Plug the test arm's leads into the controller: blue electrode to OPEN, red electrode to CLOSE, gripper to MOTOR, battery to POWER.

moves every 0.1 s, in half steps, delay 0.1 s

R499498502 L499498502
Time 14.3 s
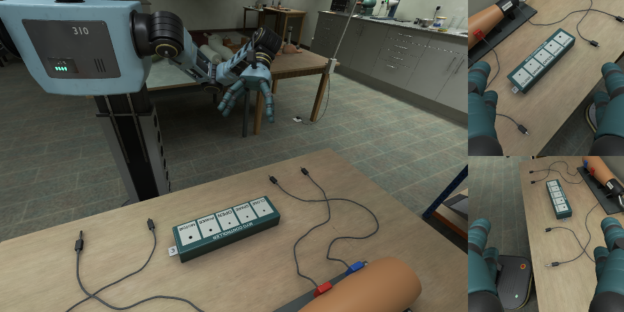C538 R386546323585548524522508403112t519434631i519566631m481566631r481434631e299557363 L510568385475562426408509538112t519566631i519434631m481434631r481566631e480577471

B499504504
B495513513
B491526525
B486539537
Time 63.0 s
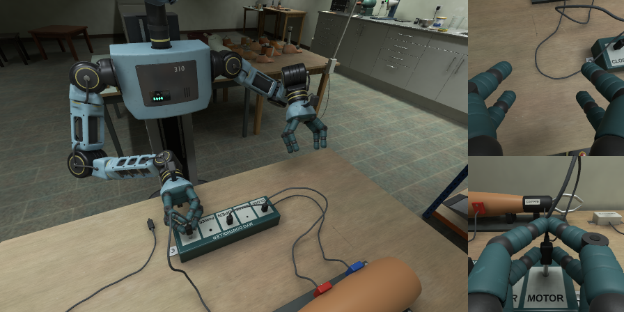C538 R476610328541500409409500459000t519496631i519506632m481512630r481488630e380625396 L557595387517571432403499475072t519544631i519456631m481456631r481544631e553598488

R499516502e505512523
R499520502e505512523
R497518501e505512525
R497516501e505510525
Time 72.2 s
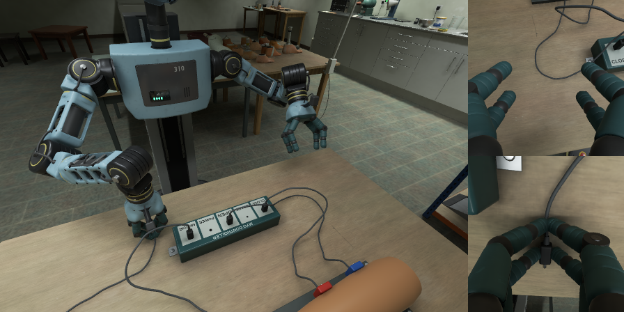C538 R449631338500600499414499450000t519497631i519507632m481511630r481487630e382599368 L557595387517571432403499475072t519544631i519456631m481456631r481544631e553598488

Ri500454455
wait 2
R506478502497500497500e497482489
R513454504492502493500e492464481
R525442506479504487500e486458479
R537444510468504481500e490470486
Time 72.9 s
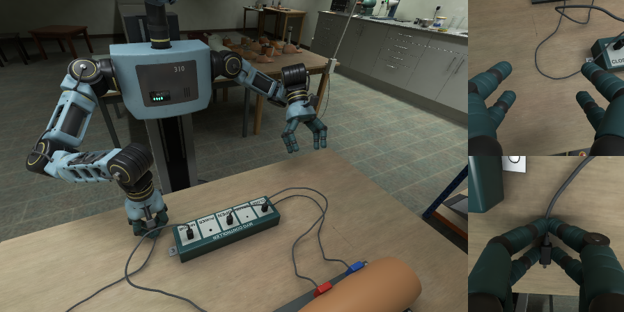C538 R450628338501600497414500450000t519497631i519507632m481511630r481487630e381596366 L557595387517571432403499475072t519544631i519456631m481456631r481544631e553598488

R545448510461504477500
R547452511459504477500
R547456511459504477500
R547460511457504476500
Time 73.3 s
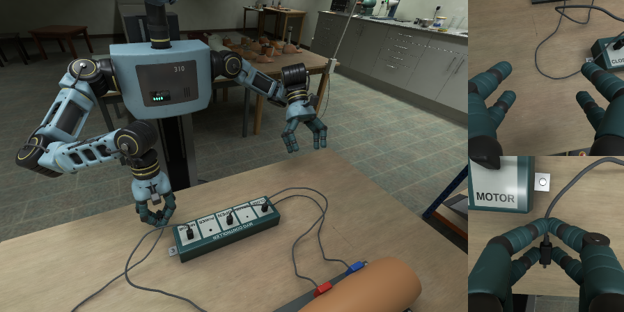C538 R457619339512597477412500452000t519497631i519507632m481511630r481487630e380593365 L557595387517571432403499475072t519544631i519456631m481456631r481544631e553598488

R543470510457502476500
R539480510457502478500
R537488510457502478500
R534492511457502478500
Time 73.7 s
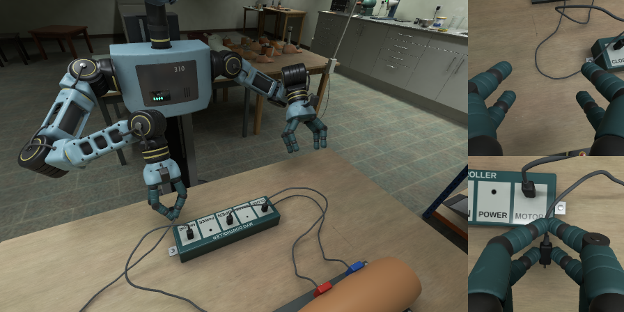C538 R464614339522587457411500454000t519497631i519507632m481511630r481487630e381594365 L557595387517571432403499475072t519544631i519456631m481456631r481544631e553598488

R534492511457502478500
R535492509457502478500e510534520
R535492509457502478500e516550530
R536492507457502478500e519562540
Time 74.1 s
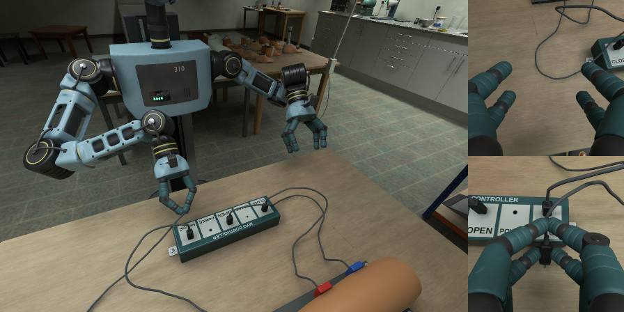C538 R472612340533567434411499455000t519497631i519507632m481511630r481487630e381598367 L557595387517571432403499475072t519544631i519456631m481456631r481544631e553598488

R535492509455504477500e521566547
R536494507455504477500e521566553
R534494507455504477500e520564557
R532496504454504479500e519560560
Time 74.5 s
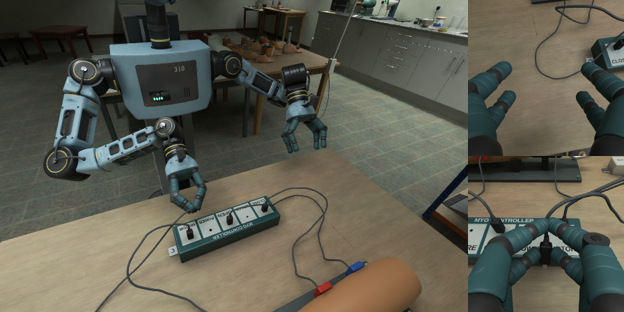C538 R478610341539544419410500457000t519497631i519507632m481511630r481487630e385608375 L557595387517571432403499475072t519544631i519456631m481456631r481544631e553598488

R532500491454502479500e517554560
R533504475456502480500e514546555
R528510465461500483500e513536546
R521512460467500485500e512526535
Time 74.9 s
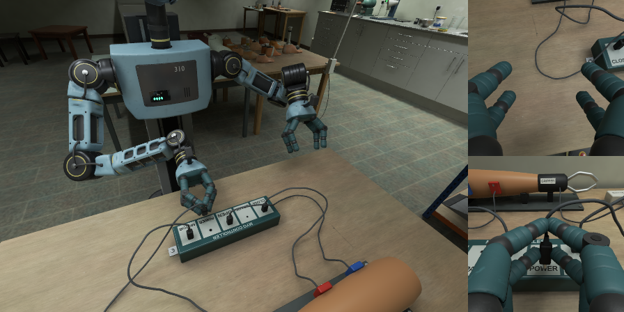C538 R484609340541517410409501459000t519497631i519507632m481511630r481487630e388618384 L557595387517571432403499475072t519544631i519456631m481456631r481544631e553598488

R511510472e505514523
R505506485489498496500e503506511
hold
R496500499498500499500
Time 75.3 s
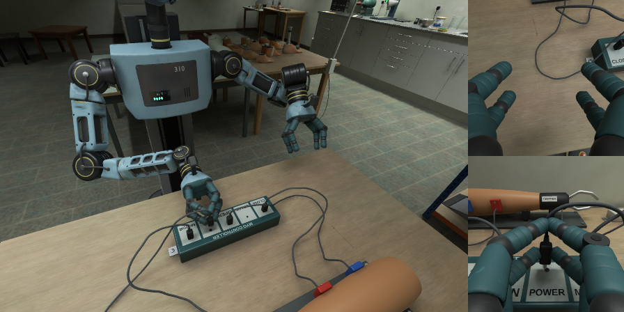C538 R488610335541501409409500459000t519497631i519507632m481511630r481487630e389621389 L557595387517571432403499475072t519544631i519456631m481456631r481544631e553598488

R496500499
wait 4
R496500499
R495504494e499506508
R495508494e501510517
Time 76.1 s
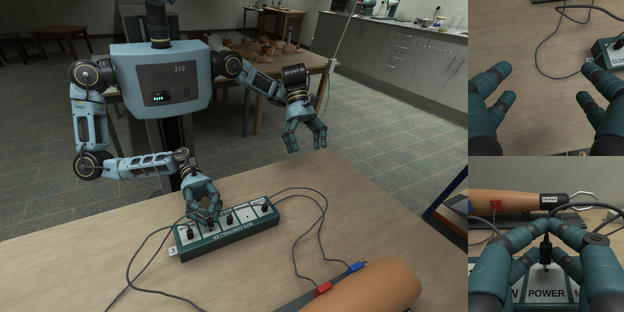C538 R488611334541501409409500459000t519497631i519507632m481511630r481487630e389621389 L557595387517571432403499475072t519544631i519456631m481456631r481544631e553598488

R495512496e502514521
R497512501e502512521
R497514503e504512520
R499514504e503512522
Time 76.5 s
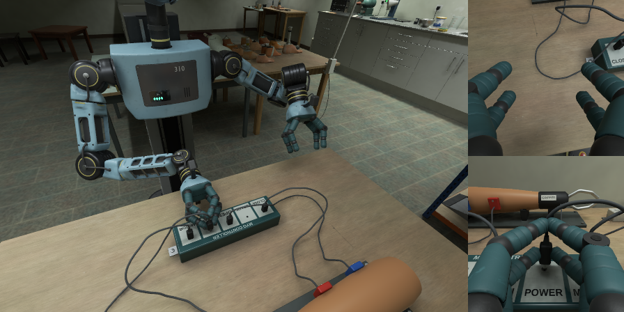C538 R487613333542501409409500458000t519497631i519507632m481511630r481487630e389623392 L557595387517571432403499475072t519544631i519456631m481456631r481544631e553598488

R499516504e503512522
R499518504e505512523
R499520504e503512522
R499522502e503512524
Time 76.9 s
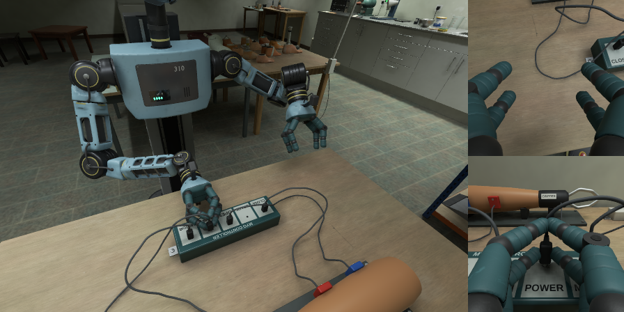C538 R487614334541500409409500459000t519497631i519507632m481511630r481487630e390625396 L557595387517571432403499475072t519544631i519456631m481456631r481544631e553598488

R497526501e503510522
R500530500e501508517
R499498497502500501500e499498496
R498492499
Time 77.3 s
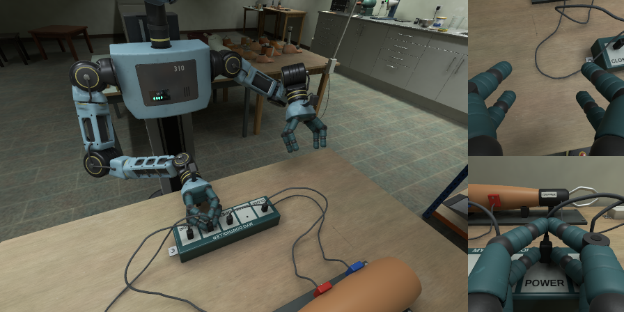C538 R487615334541499409409500459000t519497631i519507632m481511630r481487630e390626399 L557595387518571431403499475072t519544631i519456631m481456631r481544631e553598488

hold
hold
hold
hold
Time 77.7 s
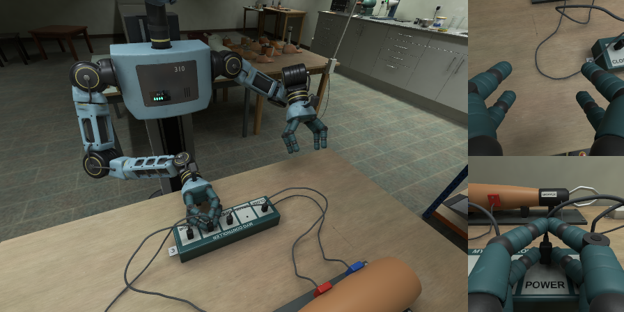C538 R488615334541500409409500459000t519497631i519507632m481511630r481487630e390626398 L557595387517571432403499475072t519544631i519456631m481456631r481544631e553598488

Rt500530477i500456459m500459466r500541467
R497498501t500510492i500476483m500477487r500523487
Rt500478501i500514499m500513501r500488501
R496496505502500501500t500465501i500537500m500532501r500469501
R488490525510500503500t500463501i500542500m500536500r500466500
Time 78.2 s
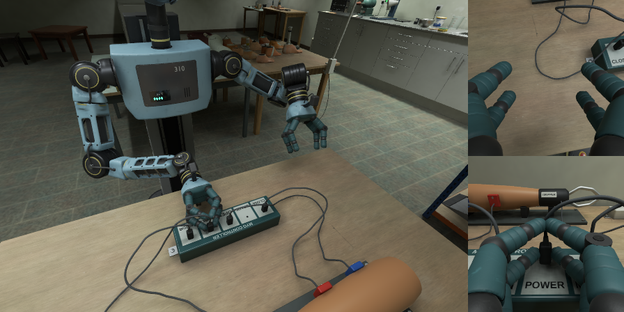C538 R487615334541500409409500459005t519487631i519509630m481515630r481483630e390626398 L557595387517571432403499475072t519544631i519456631m481456631r481544631e553598488

R477484547518500508500t500475499i500530499m500526499r500475499
R465472556529496514500t500489499i500512499m500510499r500490499
R460462554536494518500t500497500m500504500r500498500e488502505
R461456544540490521500m500500501
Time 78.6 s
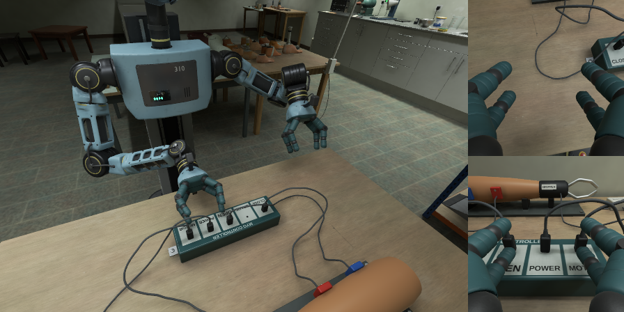C538 R484612341542513410409500458072t519456631i519544631m481544631r481455631e388627401 L557595387517571432403499475072t519544631i519456631m481456631r481544631e553598488

R464456539541488523500
R466456533543486524500m500499500
R467454531543486524500
R467454531543486524500e551482470
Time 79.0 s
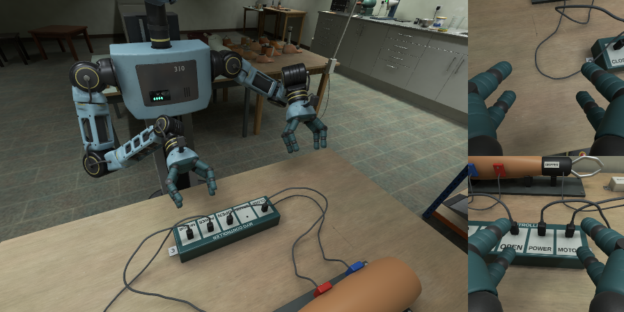C538 R478605347544539419412499452072t519456631i519544631m481544631r481456631e389626399 L557595387517571432403499475072t519544631i519456631m481456631r481544631e553598488

R466454529541486523500e559476466
R469460526537488522500
R476466524530490518500
R484478516520492510500
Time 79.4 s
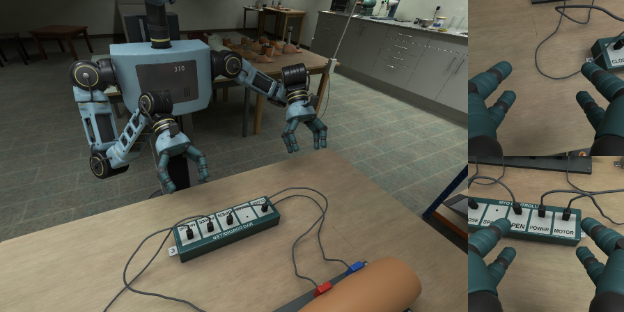C538 R473599352543561434417500445072t519456631i519544631m481544631r481456631e398623395 L557595387517571432403499475072t519544631i519456631m481456631r481544631e553598488

R491488510511496506500
hold
hold
hold
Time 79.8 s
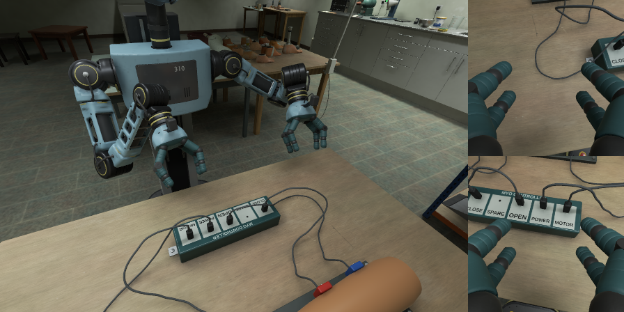C538 R471597354543567439418501443072t519456631i519544631m481544631r481456631e403621393 L557595387517571432403499475072t519544631i519456631m481456631r481544631e553598488

hold
hold
hold
hold
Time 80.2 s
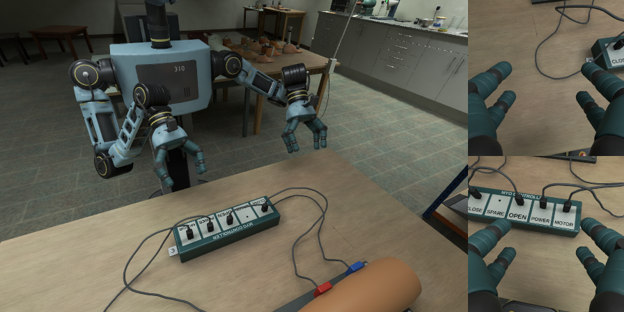C538 R471597354542567439418501443072t519456631i519544631m481544631r481456631e403621393 L557595387517571432403499475072t519544631i519456631m481456631r481544631e553598488

hold
hold
hold
hold
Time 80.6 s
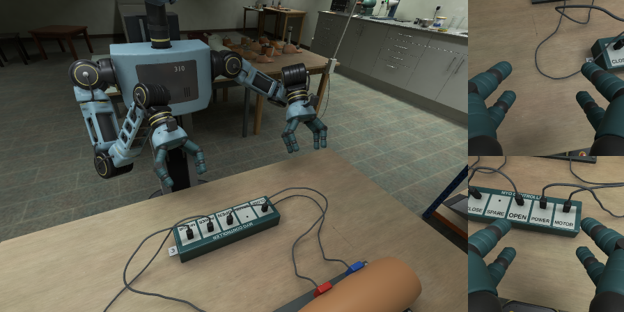C538 R471597354542567439418501443072t519456631i519544631m481544631r481456631e403621393 L557595387517571432403499475072t519544631i519456631m481456631r481544631e553598488

done
